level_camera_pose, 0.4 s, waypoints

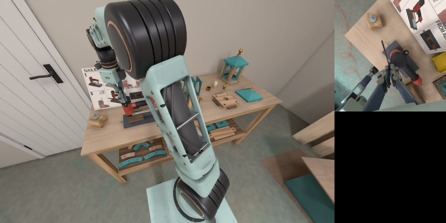R -240 390 468, 0 100 0, 16 0 99, 3. Base. Camera 616, 0 72 69, 100 0 0
R440598367500600500516500599003 B500500500

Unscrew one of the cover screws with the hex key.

R440598366500600500429500570000
